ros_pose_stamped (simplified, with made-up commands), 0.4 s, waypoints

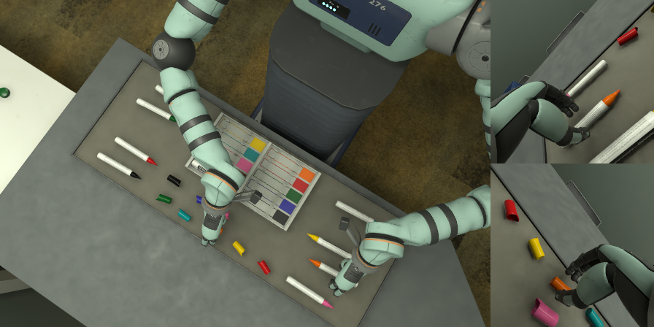R 566 -19 858, -1 0 -100, 99 17 -1, 27, tips 13 20 105, 18 60 106, 4 59 106. L 498 286 859, 0 0 -100, -100 -8 0, 28, tips 13 -19 104, 17 -60 105, 3 -60 105. Base. Camera 560 63 1893, -16 -10 -98, -54 84 0
right_pose: {position: {x: 0.5659, y: -0.0190, z: 0.8583}, orientation: {x: -0.644, y: -0.765, z: 0.003, w: 0.002}}
right_gripper: {position: 0.0269}
right_thumb: {thumb_x: 0.0128, thumb_y: 0.0200, thumb_z: 0.1046}
right_index: {index_x: 0.0177, index_y: 0.0595, index_z: 0.1059}
right_middle: {middle_x: 0.0035, middle_y: 0.0594, middle_z: 0.1057}
left_pose: {position: {x: 0.4984, y: 0.2857, z: 0.8594}, orientation: {x: 0.734, y: -0.680, z: 0.001, w: 0.002}}
left_gripper: {position: 0.0285}
left_thumb: {thumb_x: 0.0129, thumb_y: -0.0186, thumb_z: 0.1045}
left_index: {index_x: 0.0172, index_y: -0.0596, index_z: 0.1054}
left_middle: {middle_x: 0.0033, middle_y: -0.0597, middle_z: 0.1049}
base: {forward: 0.0000, left: 0.0000, turn_left: 0.000}

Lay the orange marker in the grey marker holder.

right_pose: {position: {x: 0.5658, y: -0.0161, z: 0.8397}, orientation: {x: -0.644, y: -0.765, z: 0.001, w: 0.001}}
right_gripper: {position: 0.0284}
right_thumb: {thumb_x: 0.0129, thumb_y: 0.0195, thumb_z: 0.1046}
right_index: {index_x: 0.0177, index_y: 0.0601, index_z: 0.1058}
right_middle: {middle_x: 0.0035, middle_y: 0.0600, middle_z: 0.1057}
left_pose: {position: {x: 0.4992, y: 0.2832, z: 0.8407}, orientation: {x: 0.734, y: -0.679, z: 0.001, w: 0.001}}
left_gripper: {position: 0.0281}
left_thumb: {thumb_x: 0.0122, thumb_y: -0.0183, thumb_z: 0.1045}
left_index: {index_x: 0.0173, index_y: -0.0595, index_z: 0.1054}
left_middle: {middle_x: 0.0033, middle_y: -0.0595, middle_z: 0.1049}
base: {forward: -0.0001, left: 0.0000, turn_left: 0.000}
